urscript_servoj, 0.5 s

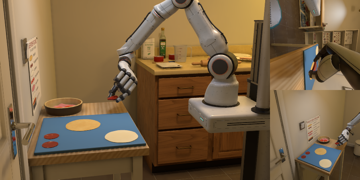R joints 34 26 110 -97 -98 10, 550 -71 79, 62 41 -67, -53 85 4, 25, tips 22 33 176, 21 97 178, 9 62 100, -14 58 89, -30 56 80. Torso joints 507. Base. Camera 630 1332 451, -12 -97 -23, -99 13 -1
servoj([0.6011, 0.4560, 1.9281, -1.6898, -1.7127, 0.1746])
rq_move(208)
set_thumb([0.022, 0.033, 0.176])
set_index([0.021, 0.097, 0.178])
set_middle([0.009, 0.062, 0.100])
set_ring([-0.014, 0.058, 0.089])
set_little([-0.030, 0.056, 0.080])
set_torso([0.507])
set_base([0.000, 0.000, 0.0000])

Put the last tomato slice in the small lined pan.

servoj([0.5733, 0.4471, 1.9183, -1.5986, -1.4148, 0.2899])
rq_move(215)
set_thumb([0.021, 0.035, 0.176])
set_index([0.021, 0.094, 0.177])
set_middle([0.009, 0.062, 0.099])
set_ring([-0.015, 0.058, 0.089])
